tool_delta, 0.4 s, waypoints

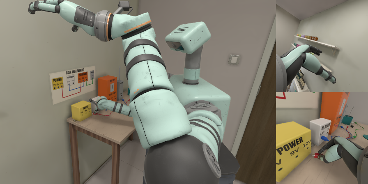R -294 587 1116, -57 81 13, 26 2 97, 0, tips 8 34 103, 14 49 105, 5 38 53. L -201 -24 424, -79 19 58, 61 39 70, 81, tips 13 10 103, 18 -89 104, 3 -89 105. Base. Camera 641, 2 33 94, 100 -7 0

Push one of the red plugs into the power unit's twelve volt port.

R487496499521507473500t502513494i502483492m500500500 L500500501500500500500 B500500500
